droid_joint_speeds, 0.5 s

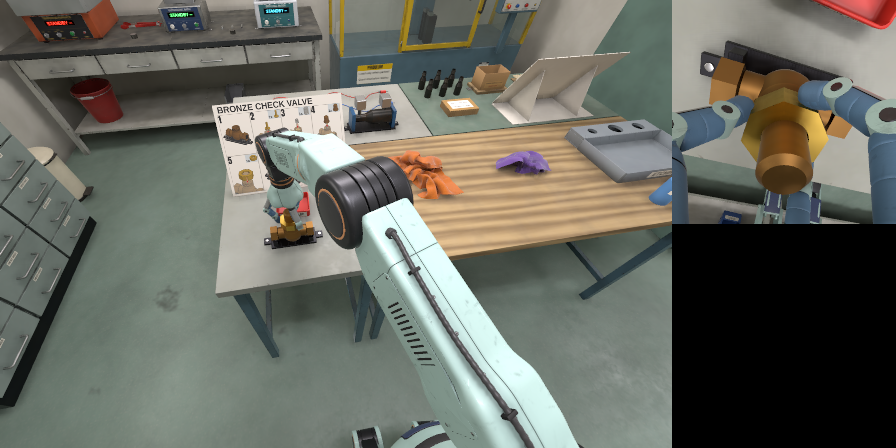R joints -24 59 51 -3 65 124, 601 279 890, -1 0 -100, -15 -99 0, 50, tips 0 -32 145, 32 1 144, -19 29 144. Torso joints 288. Camera 48 203 1534, 63 -7 -77, -11 -99 0

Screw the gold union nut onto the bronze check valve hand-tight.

[-0.01, -0.02, -0.05, 0.00, 0.08, -0.11, 0.30, 0.000, -0.081, 0.005, 0.075, 0.054, 0.009, -0.079, 0.042, 0.012, 0.000]
